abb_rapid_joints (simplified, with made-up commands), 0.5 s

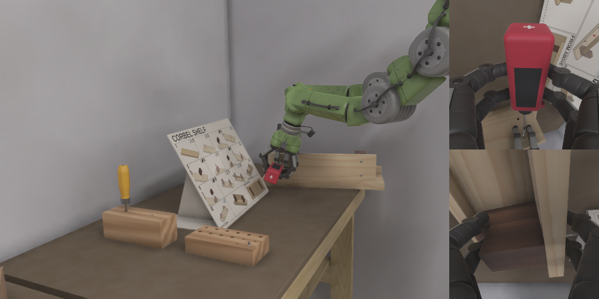R joints 11 28 15 50 152 99 47, 641 -302 91, 17 0 -98, -3 100 0, 88, tips 18 -52 147, 18 53 147, -18 52 147, -18 -52 147. L joints -30 14 24 58 150 87 15, 593 -68 103, 37 -12 -92, 92 21 34, 34, tips 19 28 142, 18 -22 141, -18 -22 139, -18 28 144. Torso joints 829. Base. Camera 102 1188 420, 47 -87 -17, -88 -47 -4
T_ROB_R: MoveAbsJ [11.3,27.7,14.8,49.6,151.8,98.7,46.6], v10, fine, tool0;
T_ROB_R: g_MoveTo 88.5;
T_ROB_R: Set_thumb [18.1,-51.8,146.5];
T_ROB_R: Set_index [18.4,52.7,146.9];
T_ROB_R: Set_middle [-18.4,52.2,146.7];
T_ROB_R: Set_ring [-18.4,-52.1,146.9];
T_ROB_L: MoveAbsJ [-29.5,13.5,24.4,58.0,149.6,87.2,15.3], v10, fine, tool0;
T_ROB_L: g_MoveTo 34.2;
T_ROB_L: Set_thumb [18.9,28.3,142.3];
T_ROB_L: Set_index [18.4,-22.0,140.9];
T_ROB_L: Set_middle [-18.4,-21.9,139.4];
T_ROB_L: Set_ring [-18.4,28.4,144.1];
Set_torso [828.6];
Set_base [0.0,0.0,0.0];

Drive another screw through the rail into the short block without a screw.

T_ROB_R: MoveAbsJ [11.4,27.6,14.8,49.7,151.8,98.7,46.6], v10, fine, tool0;
T_ROB_R: Set_thumb [18.1,-51.5,146.5];
T_ROB_R: Set_index [18.4,52.3,147.0];
T_ROB_R: Set_middle [-18.4,49.8,146.9];
T_ROB_R: Set_ring [-18.4,-49.2,146.4];
T_ROB_L: MoveAbsJ [-31.0,16.6,22.8,55.5,149.5,85.8,17.4], v40, fine, tool0;
T_ROB_L: g_MoveTo 18.9;
T_ROB_L: Set_thumb [18.6,-24.7,109.3];
T_ROB_L: Set_index [16.4,37.0,88.9];
T_ROB_L: Set_middle [-20.4,35.1,89.5];
T_ROB_L: Set_ring [-20.4,-37.6,86.1];
